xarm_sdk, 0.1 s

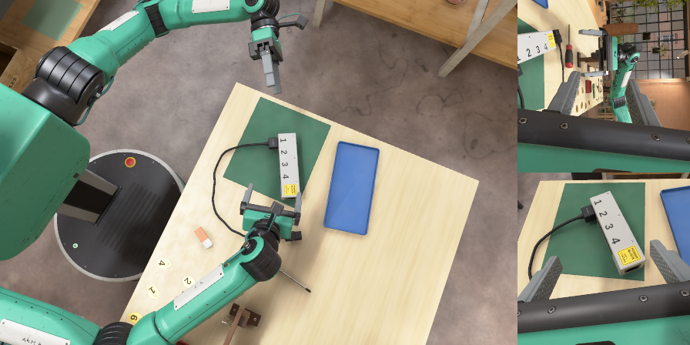R 578 279 130, -23 75 -62, 95 32 3, 110. L 454 493 218, 61 -78 -12, -15 -26 95, 57. Camera 637 116 1120, -12 19 -98, 87 50 -1
right.set_servo_cartesian([577.8, 279.2, 129.5, 177.0, -51.8, 111.2])
right.set_gripper_position(850)
left.set_servo_cartesian([453.7, 493.4, 218.4, 97.1, -16.0, 36.0])
left.set_gripper_position(442)

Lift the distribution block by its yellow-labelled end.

right.set_servo_cartesian([588.3, 304.7, 100.7, 178.8, -48.1, 113.8])
left.set_servo_cartesian([455.6, 500.0, 190.3, 94.1, -8.6, 32.7])
